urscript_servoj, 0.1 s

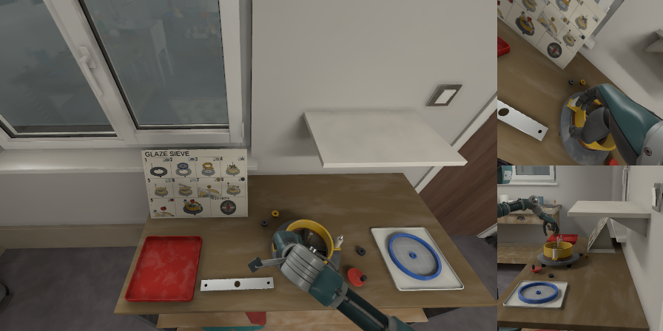R joints 1 38 -39 124 1 -74 51, 400 -116 149, 0 -1 -100, 100 0 0, 39, tips 15 19 124, 24 74 125, 6 74 125, -10 40 66, -21 39 60. Torso joints 857. Base. Camera 133 -8 821, 71 -3 -71, -4 -100 0
servoj([0.0173, 0.6598, -0.6816, 2.1573, 0.0127, -1.2874, 0.8955])
rq_move(150)
set_thumb([0.015, 0.019, 0.124])
set_index([0.024, 0.074, 0.125])
set_middle([0.006, 0.074, 0.125])
set_ring([-0.010, 0.040, 0.066])
set_little([-0.021, 0.039, 0.060])
set_torso([0.857])
set_base([0.000, 0.000, 0.0000])

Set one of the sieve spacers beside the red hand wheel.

servoj([0.0255, 0.8072, -0.5830, 2.1944, 0.1784, -1.2446, 0.8743])
rq_move(161)
set_thumb([0.015, 0.020, 0.124])
set_index([0.024, 0.072, 0.125])
set_middle([0.006, 0.073, 0.125])
set_little([-0.021, 0.040, 0.060])
set_base([0.000, 0.000, 0.0003])
